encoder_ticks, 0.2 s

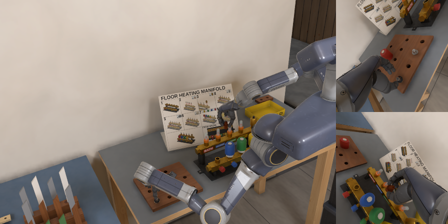R joints 17 100 -99 94 64 -62 68, 521 29 214, 3 -1 -100, 94 34 2, 17, tips 14 31 124, 25 63 125, 6 62 125, -10 42 56, -22 41 51. L joints 75 45 -50 70 66 -82 -62, 467 463 58, 0 0 -100, -82 57 0, 28, tips 15 -25 125, 23 -69 125, 6 -68 125, -10 -41 66, -21 -39 60. Torso joints 635. Base. Camera -565 955 1129, 75 -42 -51, -53 -85 -7
2240,3190,919,3120,2772,1342,2816,17,14,31,124,25,63,125,6,62,125,-10,42,56,-22,41,51,2904,2560,1476,2843,2800,1109,1345,28,15,-25,125,23,-69,125,6,-68,125,-10,-41,66,-21,-39,60,635,0,0,2048

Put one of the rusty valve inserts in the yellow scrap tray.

2324,3188,920,3127,2772,1370,2777,3,16,42,121,23,56,123,6,59,123,-10,43,56,-21,41,51,2904,2561,1476,2843,2800,1109,1345,28,15,-25,124,23,-69,126,6,-68,125,-10,-41,66,-21,-39,60,635,0,0,2048
